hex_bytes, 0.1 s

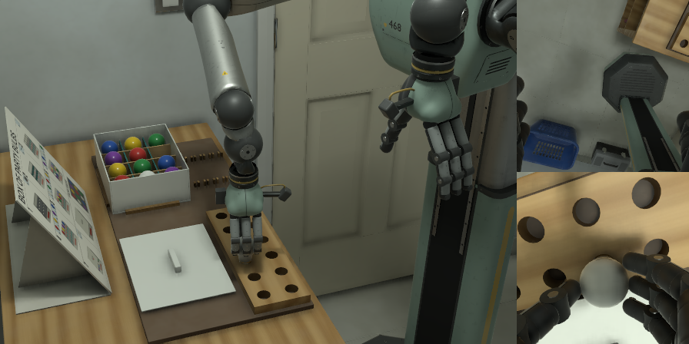R -25 932 1289, 0 100 -1, 12 -1 -99, 40, tips 0 -28 145, 23 25 146, 0 30 147, -23 24 146. L 249 567 988, 0 100 0, -55 0 84, 126, tips 0 76 145, 23 -74 147, 0 -74 147, -23 -74 147. Base. Camera 1014, 0 51 86, 100 0 0

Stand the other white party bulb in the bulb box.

8018027A3800800800CDA800800800800800800800800800800800800800800800800800800000800800800800800800800800800800800800800800800
